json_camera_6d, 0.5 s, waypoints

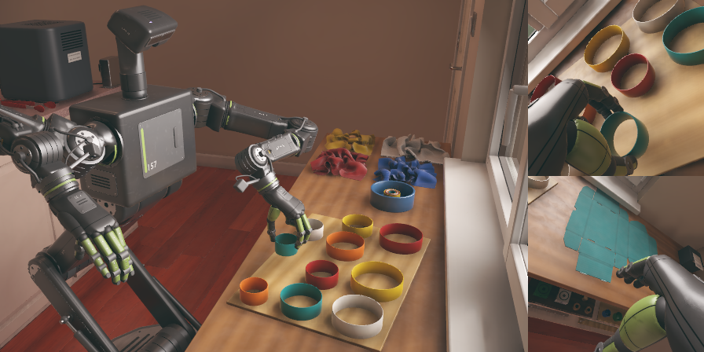R -287 154 924, 1 92 38, 87 19 -46, 96, tips 15 -12 123, 21 106 124, 4 106 125, -13 107 122, -28 104 102. L 58 162 1321, 0 93 38, -92 -15 37, 53, tips 15 -12 124, 24 -79 126, 6 -79 125, -10 -40 61, -21 -39 55. Base. Camera 728, -1 -92 -38
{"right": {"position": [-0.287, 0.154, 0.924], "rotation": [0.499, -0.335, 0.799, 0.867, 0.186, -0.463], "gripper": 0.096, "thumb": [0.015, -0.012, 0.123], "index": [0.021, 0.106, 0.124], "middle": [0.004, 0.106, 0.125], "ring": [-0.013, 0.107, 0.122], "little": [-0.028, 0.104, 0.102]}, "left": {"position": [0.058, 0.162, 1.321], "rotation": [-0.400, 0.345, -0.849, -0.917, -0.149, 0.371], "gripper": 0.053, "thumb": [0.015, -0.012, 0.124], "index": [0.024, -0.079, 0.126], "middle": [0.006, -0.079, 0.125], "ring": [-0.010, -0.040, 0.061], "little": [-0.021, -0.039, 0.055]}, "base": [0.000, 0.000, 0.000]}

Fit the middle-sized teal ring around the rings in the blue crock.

{"right": {"position": [-0.287, 0.153, 0.924], "rotation": [0.499, -0.334, 0.800, 0.867, 0.186, -0.463], "gripper": 0.096, "thumb": [0.015, -0.012, 0.123], "index": [0.021, 0.106, 0.124], "middle": [0.004, 0.106, 0.125], "ring": [-0.013, 0.107, 0.122], "little": [-0.028, 0.104, 0.102]}, "left": {"position": [0.127, 0.107, 1.375], "rotation": [-0.331, 0.357, -0.873, -0.944, -0.122, 0.308], "gripper": 0.038, "thumb": [0.015, -0.025, 0.123], "index": [0.024, -0.073, 0.125], "middle": [0.006, -0.073, 0.124], "ring": [-0.009, -0.041, 0.057], "little": [-0.021, -0.040, 0.052]}, "base": [0.000, 0.000, 0.000]}
